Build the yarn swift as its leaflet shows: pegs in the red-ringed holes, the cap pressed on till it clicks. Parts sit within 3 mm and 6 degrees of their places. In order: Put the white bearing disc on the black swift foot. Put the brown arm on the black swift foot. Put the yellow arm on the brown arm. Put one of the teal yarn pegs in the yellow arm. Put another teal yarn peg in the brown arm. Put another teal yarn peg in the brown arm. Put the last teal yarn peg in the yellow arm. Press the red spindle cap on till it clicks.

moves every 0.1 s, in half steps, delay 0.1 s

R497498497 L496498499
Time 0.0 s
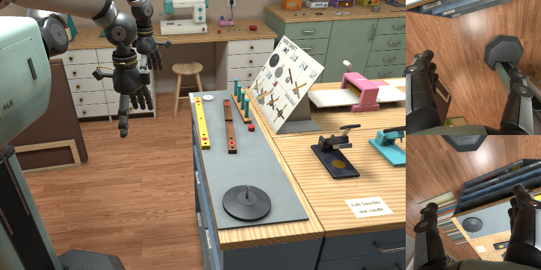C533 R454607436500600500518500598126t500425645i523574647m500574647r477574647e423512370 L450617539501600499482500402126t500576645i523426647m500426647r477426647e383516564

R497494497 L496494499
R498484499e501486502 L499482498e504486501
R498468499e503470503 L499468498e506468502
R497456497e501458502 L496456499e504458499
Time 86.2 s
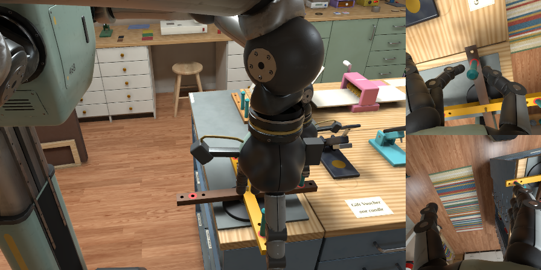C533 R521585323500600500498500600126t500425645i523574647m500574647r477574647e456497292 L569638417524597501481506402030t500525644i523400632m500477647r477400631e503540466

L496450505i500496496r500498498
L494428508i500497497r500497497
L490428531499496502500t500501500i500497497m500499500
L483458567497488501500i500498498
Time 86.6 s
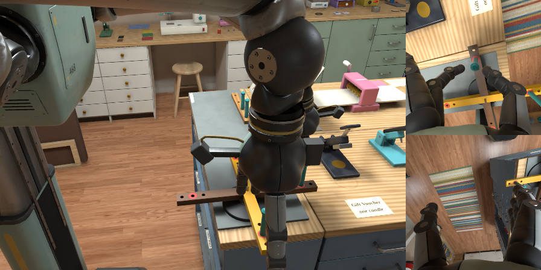C533 R521585323500600500498500600126t500425645i523574647m500574647r477574647e456497292 L568625419524597502482506402030t500525644i523400631m500477647r477400632e503532472

L479486596497482501500
L477500609497480501500
L476504606498482499500
L475506603500482500500
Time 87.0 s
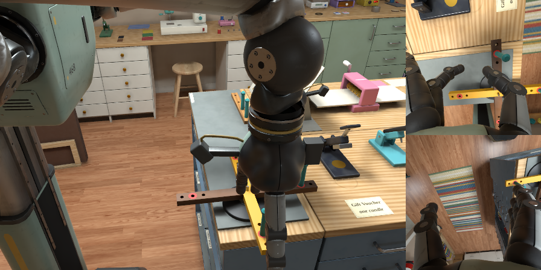C533 R521585323500600500498500600126t500425645i523574647m500574647r477574647e456497292 L564624441524597503496504400031t500525644i523401632m500476647r477400632e501530494

L477504600499482502500
L477504604497482501500
L476506606498482499500
L476506606500480500500e469500570
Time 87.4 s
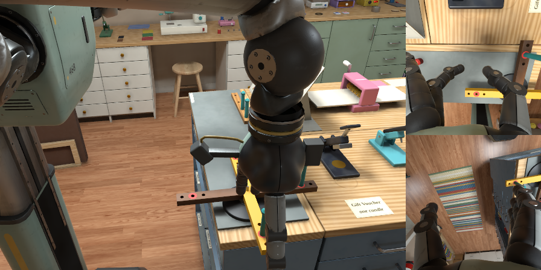C533 R521585323500600500498500600126t500425645i523574647m500574647r477574647e456497292 L560625464524597506509503401032t500525644i523401632m500476647r477400632e495530512

L477506604500480500500e468498562
L478504602498482499500
L478504602498482499500
L476504602498482499500
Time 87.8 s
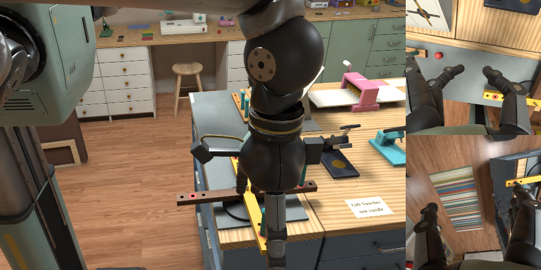C533 R521585323500600500498500600126t500425645i523574647m500574647r477574647e456497292 L555626487523597508524503403032t500526644i523401632m500476647r477400632e486530528

L478504602498482499500
L479504601498482499500
L479506601500482500500
L478506602500482500500
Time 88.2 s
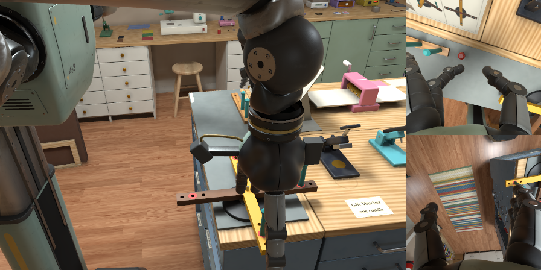C533 R521585323500600500498500600126t500425645i523574647m500574647r477574647e456497292 L551627509523597510537501407032t500526644i523401632m500476647r477400632e476532540

L478504602500482500500
L476504602498480499500e460502532
L477504600499480497500
L480504599499482497500
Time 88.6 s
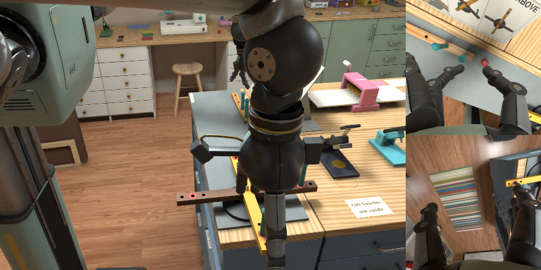C533 R521585323500600500498500600126t500425645i523574647m500574647r477574647e456497292 L546629532522597513550500414032t500526644i523401632m500476647r477400632e465533548

L480508597500482500500
L481514591500484500500
L486522566501488498500
L490530535
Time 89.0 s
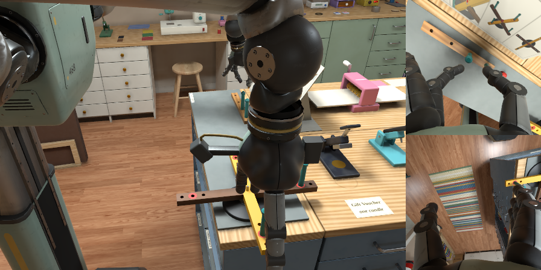C533 R521585324500600499498501600126t500425645i523574647m500574647r477574647e456497293 L543632552521597515560500420032t500526644i523401632m500476647r477400632e459536552

L496526509
L498512499
L497502496
hold
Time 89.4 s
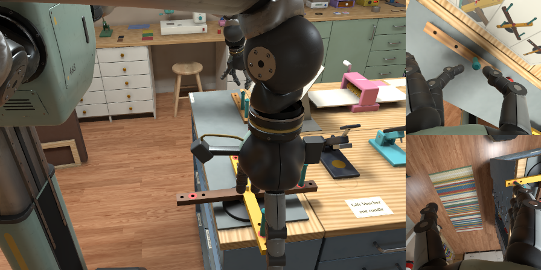C533 R521585323500600499498501600126t500425645i523574647m500574647r477574647e456497293 L542636553521597516561500420032t500526644i523401632m500476647r477400632e459537552

hold
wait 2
L497498496
L498496495
hold
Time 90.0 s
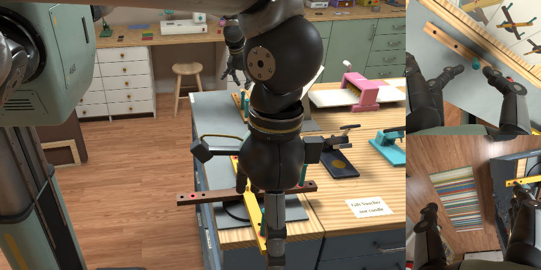C533 R521585323500600499498501600126t500425645i523574647m500574647r477574647e456497293 L542636553521597515560500420032t500526644i523401632m500476647r477400632e459537552

hold
hold
L501512498
L504524495500498500500
